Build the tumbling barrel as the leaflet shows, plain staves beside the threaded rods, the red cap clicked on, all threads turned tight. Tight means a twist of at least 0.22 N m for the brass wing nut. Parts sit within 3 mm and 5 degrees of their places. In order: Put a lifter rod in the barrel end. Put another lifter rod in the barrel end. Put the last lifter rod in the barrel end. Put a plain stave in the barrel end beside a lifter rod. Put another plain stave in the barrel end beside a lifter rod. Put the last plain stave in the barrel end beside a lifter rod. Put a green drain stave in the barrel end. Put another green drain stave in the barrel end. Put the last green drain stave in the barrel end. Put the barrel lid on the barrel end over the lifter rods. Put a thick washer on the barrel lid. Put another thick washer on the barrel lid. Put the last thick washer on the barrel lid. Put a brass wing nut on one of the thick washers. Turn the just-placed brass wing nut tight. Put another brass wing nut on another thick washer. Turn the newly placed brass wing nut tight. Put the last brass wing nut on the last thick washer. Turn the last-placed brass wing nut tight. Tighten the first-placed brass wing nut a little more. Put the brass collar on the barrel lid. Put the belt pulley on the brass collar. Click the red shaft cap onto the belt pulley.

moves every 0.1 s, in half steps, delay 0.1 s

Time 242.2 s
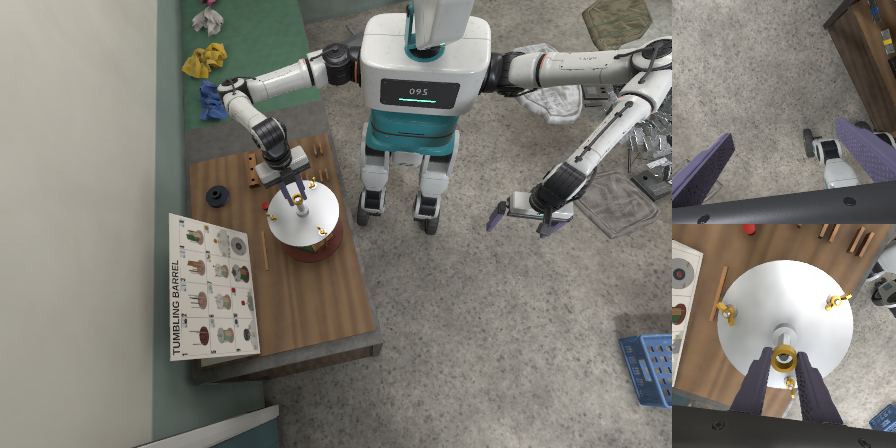C566 R451725368506599488589500545030e410687435 L603734341500600500402500517128e652645394

R500510500
R500512500
R500512500
R500510500
R500510500
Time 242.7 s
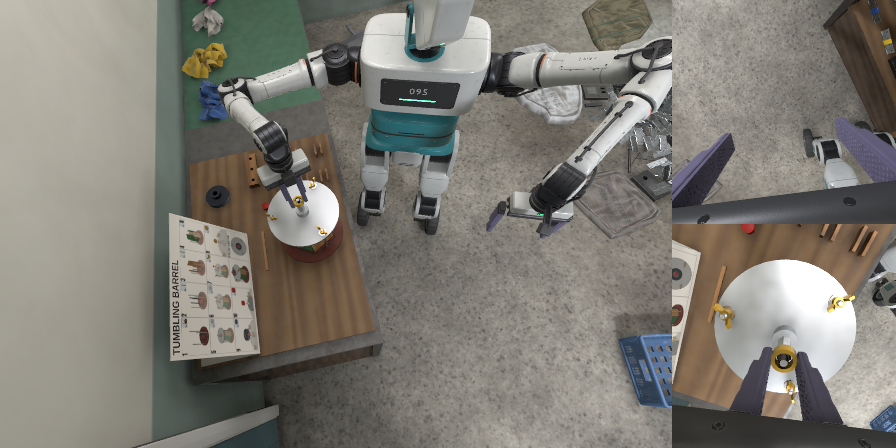C566 R451728368506599488589500545030e410688436 L603734341500600500402500517128e652645394

R500512500
R500512500
R500510500
R500510500
R500512500
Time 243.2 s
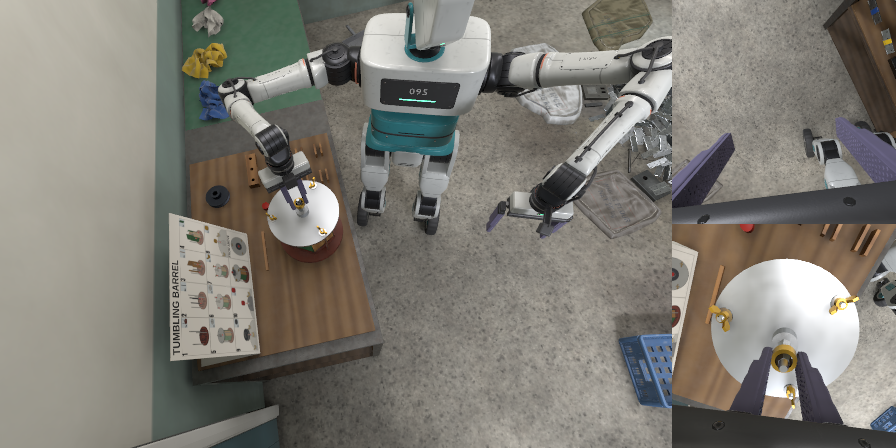C566 R451731368506599488589500545030e410689437 L603734341500600500402500517128e652645394

R500512500
R500510500
R500510500
R500510500
R500510500
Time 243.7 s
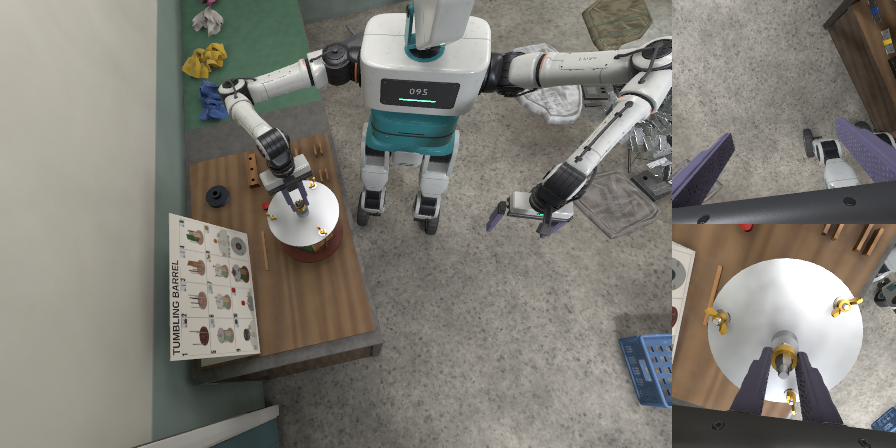C566 R451734368506599488589500545030e409690438 L603734341500600500402500517128e652645394

R500512500
R500512500
R500510500
R500510500
R500512500
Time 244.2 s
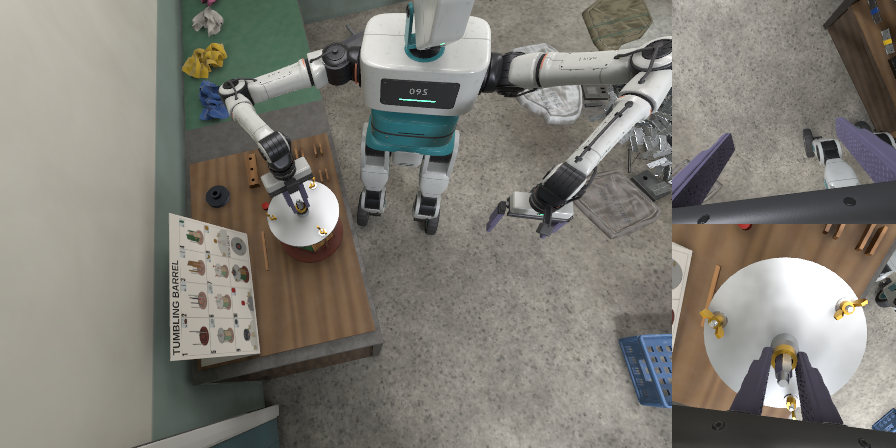C566 R451737368506599488589500545030e409691438 L603734341500600500402500517128e652645394

R500508502
hold
R500502500
hold
hold
R500502500502500500512
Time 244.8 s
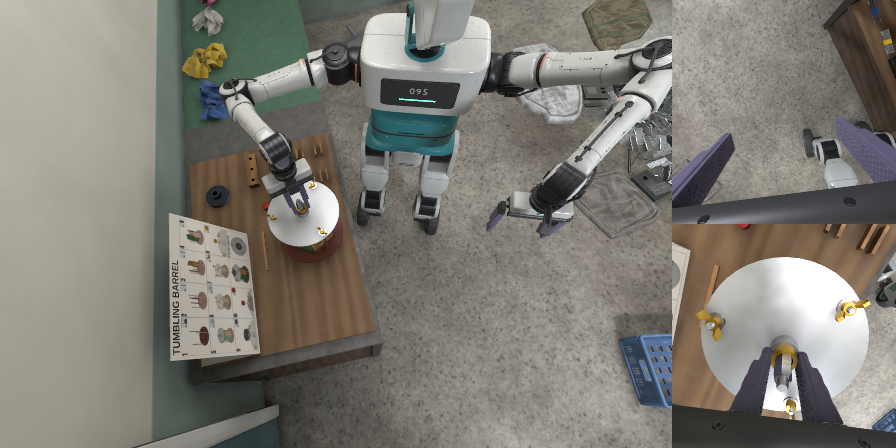C566 R451739368506599488589500545030e409691439 L603734341500600500402500517128e652645394

hold
R500504500500500500500
hold
hold
hold
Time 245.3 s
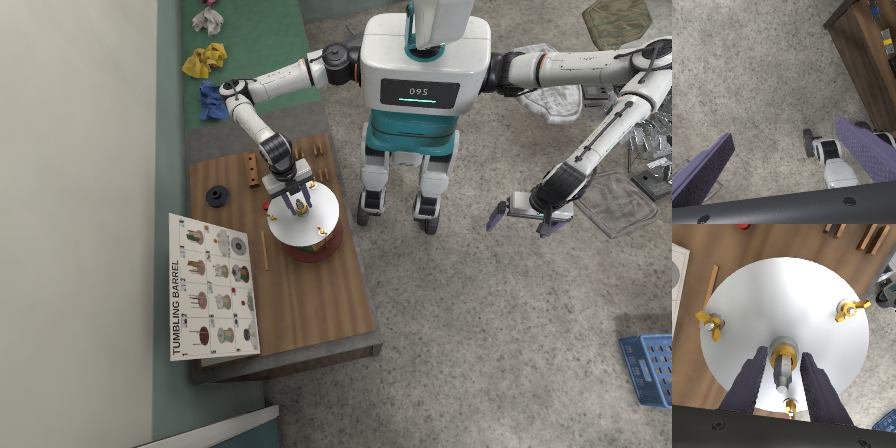C566 R451739368506599488589500545042e409691439 L603734341500600500402500517128e652645394

R500484500
R500458500
R500438498
R500428498
R489432506
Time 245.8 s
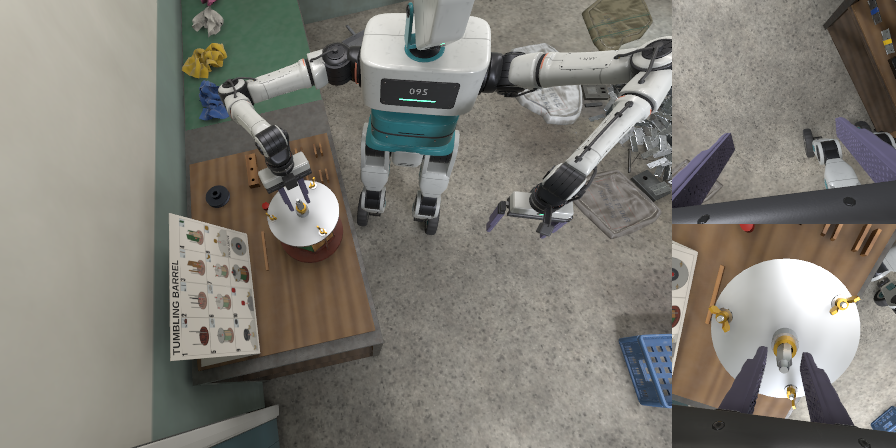C566 R451727368506599488589500545042e410688436 L603734341500600500402500517128e652645394

R468444514502500502500
R441464524502500502503
R417484534504500501500
R404498543504500501505
R400502543505500503500
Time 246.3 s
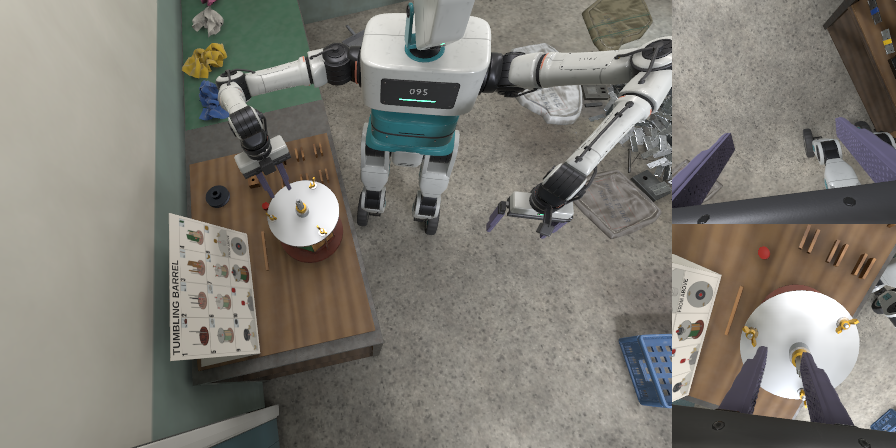C566 R436718374506599490589499545042e408686441 L603734341500600500402500517128e652645394

R399508541505500503507
R403518541505500503500
R407532540
R411546537503500504500
R417558536505500503503
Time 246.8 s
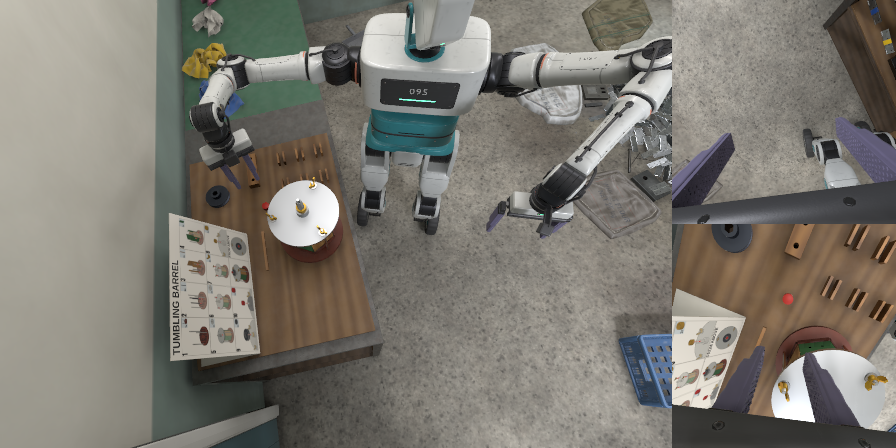C566 R408725387504600494589499545049e406686461 L603734341500600500402500517128e652645394

R420564534
R422566531502500502500
R424568533503500504500
R424568533503500504500
R424568533503502504500
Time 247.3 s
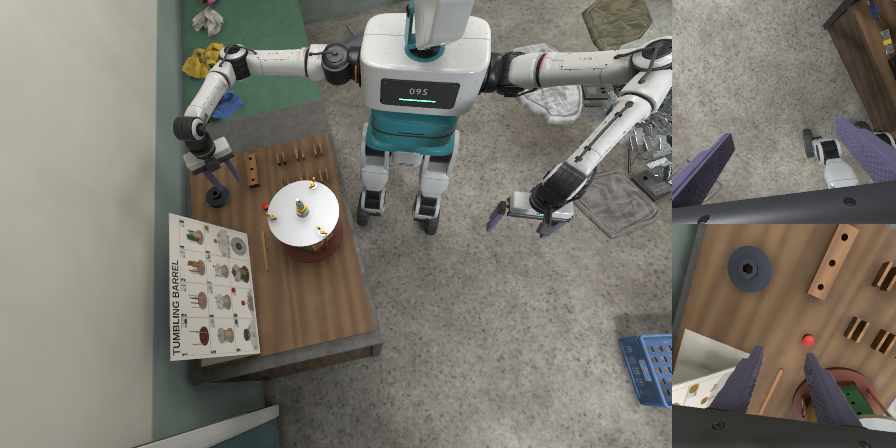C566 R388742395503600497589499545052e407686468 L603734341500600500402500517128e652645394

R424568531503502504504
R424568531
R424566531502500502505
R424568533503500504500
R436564527
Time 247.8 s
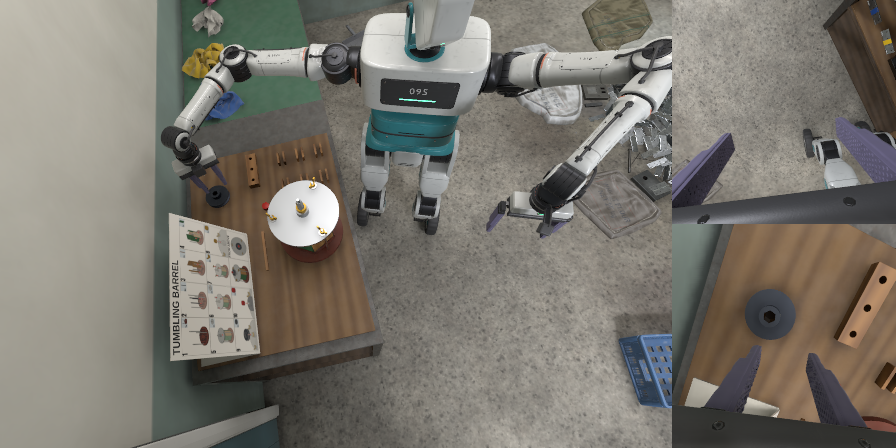C566 R365763405501600500589499545057e407688467 L603734341500600500402500517128e652645394

R454556518500500502500
R475540508
R492518501500500502500
hold
hold
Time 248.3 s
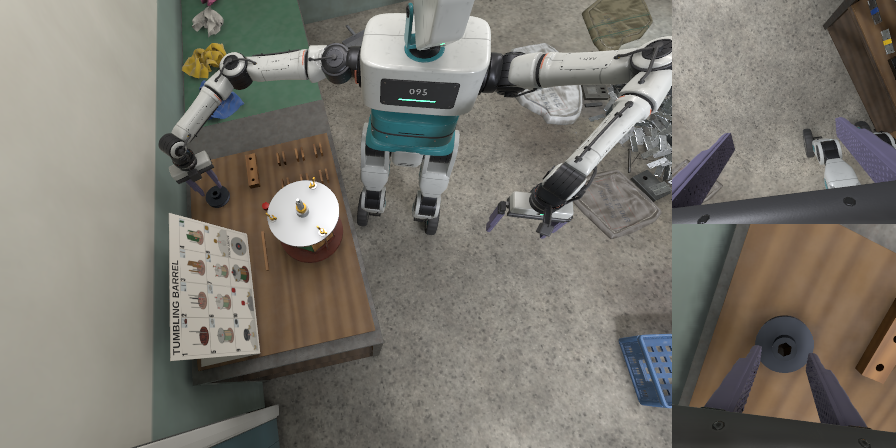C566 R359771408500600500589500545057e407690464 L603734341500600500402500517128e652645394

hold
hold
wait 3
R502516500
R502534500
R500542502
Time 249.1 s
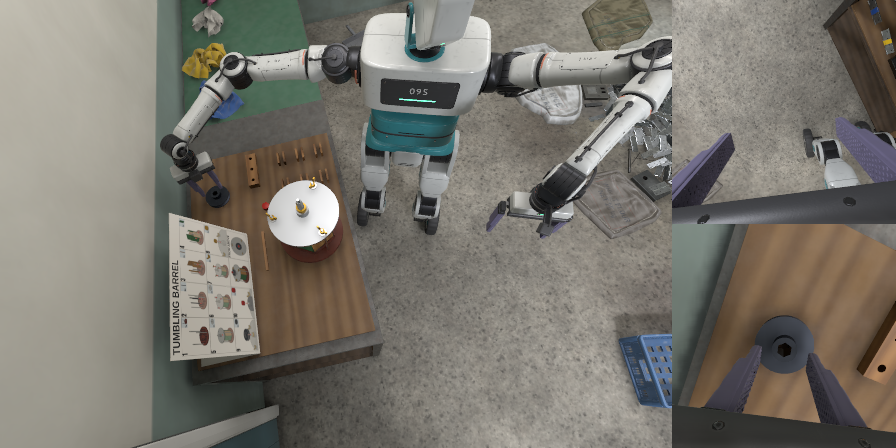C566 R359774408500600500589500545057e407690464 L603734341500600500402500517128e652645394

R500542502
R500534500
R500526500
R500514502
hold
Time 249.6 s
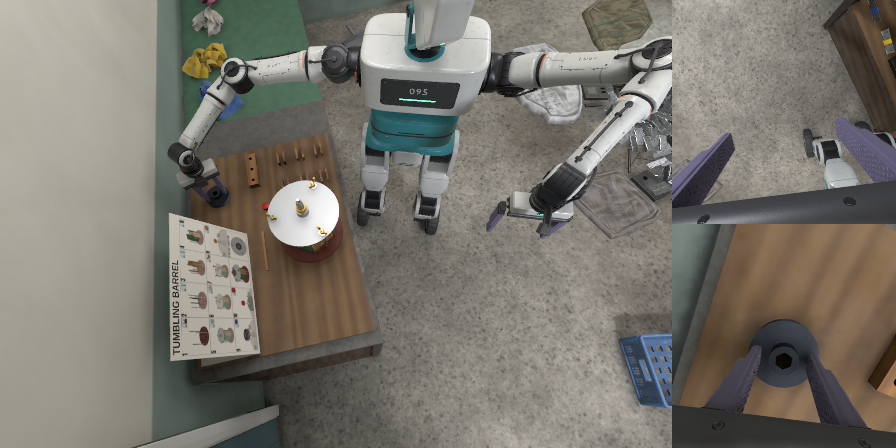C566 R359783408500600501589500545057e407693462 L603734341500600500402500517128e652645394

hold
R500500500500500500460
R500500498500500500460
R500500498500500500460
hold
R500500500500500500460
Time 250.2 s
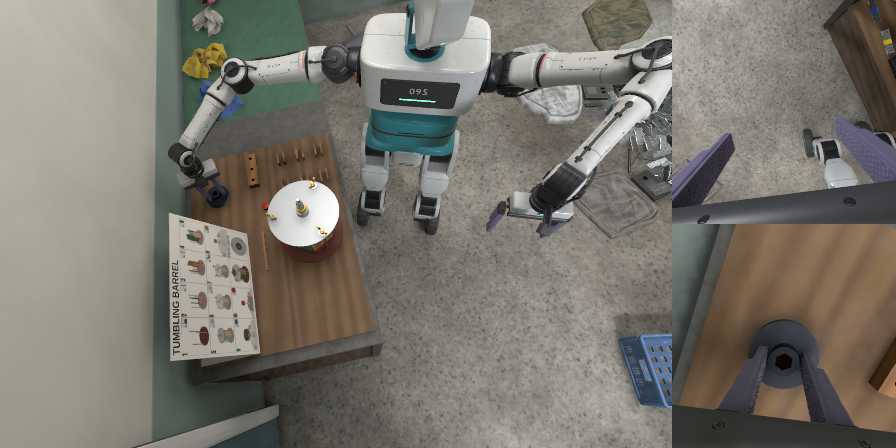C566 R359783408500600500589500545033e407693462 L603734341500600500402500517128e652645394

R500500500500500500490
R500496500500500500490
R502476500500500500490
R508452499500498500500
R525432490
R547420478498496500500
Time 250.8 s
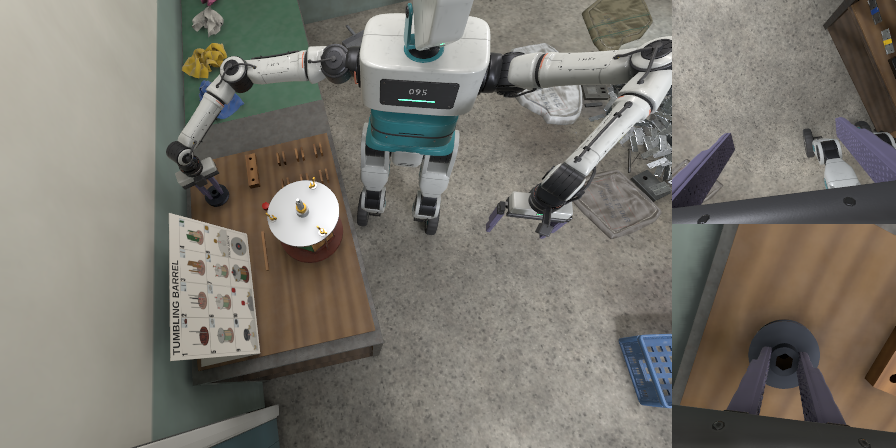C566 R360777408500600501589500546033e407690465 L602734341500600500402500517128e652645394

R560418472
R564420473500496498500
R564422473500494498500
R566422471500494500500
R566422471500494500500
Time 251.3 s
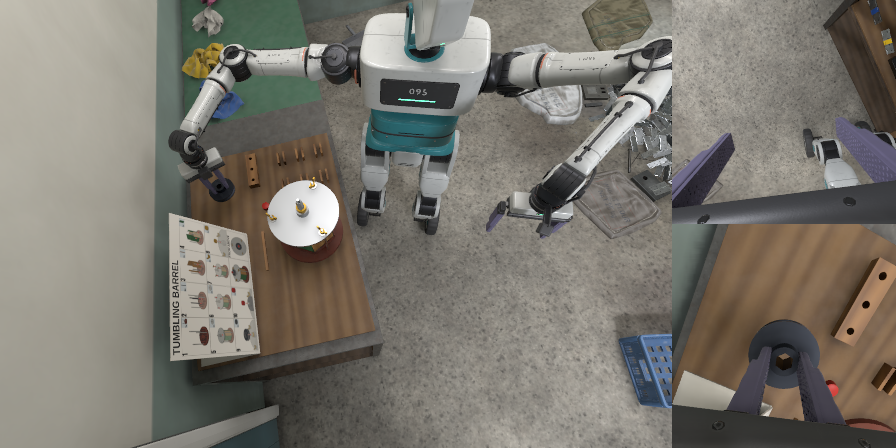C566 R377756401500600500587500549033e407687469 L603734341500600500402500517128e652645394

R566422471500494498500
R566422473500496498500
R566422471500496498500
R566422471500494500500
R564426471500494500500
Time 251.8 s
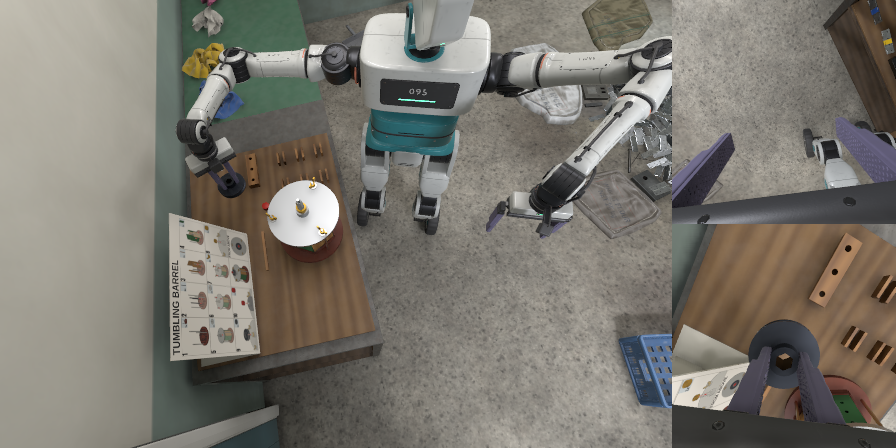C566 R394736393500600501585500553033e406687463 L603734341500600500402500517128e652645394

R555438477500496498500
R544452483500496498500
R538458484e500490476 Le500500500
R543456481498496500500e502474477 Le500500500
R560452474500494500500e505462471
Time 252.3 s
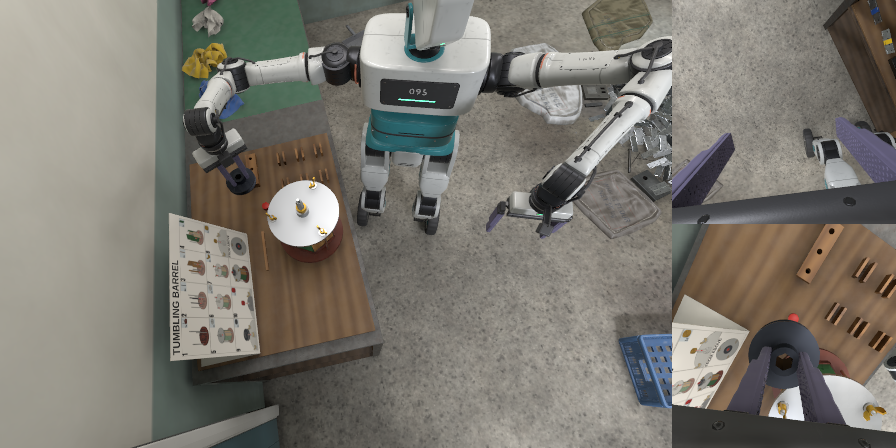C566 R407722387500600501583500556033e406685454 L602734341500600500402500517128e652645394

R576454469500494500500e507460458
R585464463500494500500e508472454
R591476460498494500500e511480447
R595486460500492500500e515480443
R595492462500492498500e517474446
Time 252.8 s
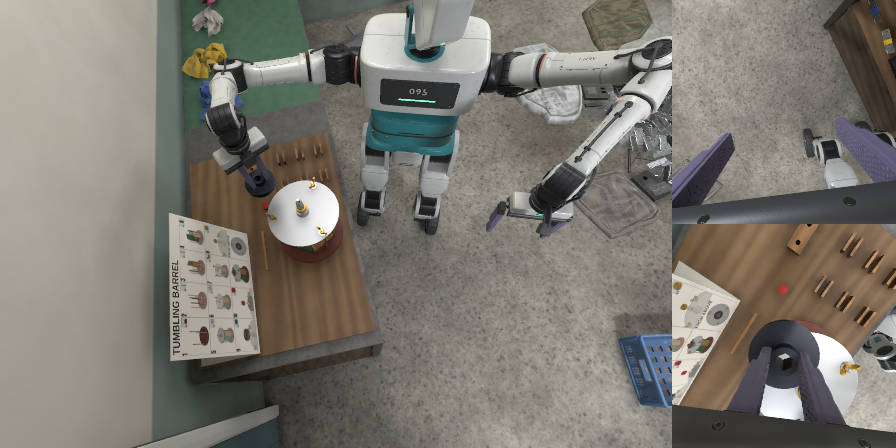C566 R427714379500600500580500561033e408678444 L603734341500600500402500517128e652645394

R593496460500492498500e522466448
R583500464500494500500e522468452
R560512474498496500500e516486465
R536518486e507500483
R515512495500498498500e503502493
